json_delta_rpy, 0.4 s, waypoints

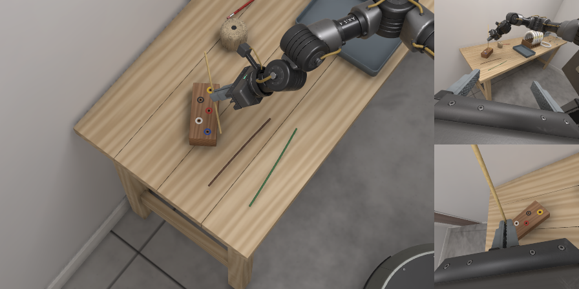R 670 -510 188, 72 -20 -66, -53 -78 -35, 3. L 450 97 368, 6 -93 -37, -100 -3 -9, 110. Camera 742 267 1751, -3 -38 -92, -99 13 -2

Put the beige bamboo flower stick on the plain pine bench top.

{"right": {"position": {"x": -17.6, "y": 39.2, "z": -7.8}, "rotation": {"roll": 16.8, "pitch": 10.0, "yaw": -15.7}, "grip": 0.00}, "left": {"position": {"x": -0.3, "y": 0.0, "z": 0.2}}}
